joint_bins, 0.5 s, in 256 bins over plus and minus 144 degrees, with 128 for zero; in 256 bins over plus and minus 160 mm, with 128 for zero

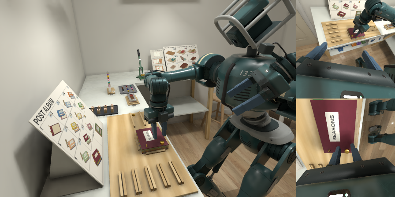R joints 83 18 -76 92 -96 102 161, 457 -30 863, 0 0 -100, -100 -4 0, 31. L joints 58 62 -2 142 -78 96 34, 326 198 1065, 56 -50 -66, -63 -77 4, 110. Torso joints 267. Base. Camera 737 539 1269, -36 -86 -36, -91 40 -4

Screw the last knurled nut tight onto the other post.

129 147 127 136 131 126 90 72 127 128 129 128 128 128 128 255 130 128 128 128
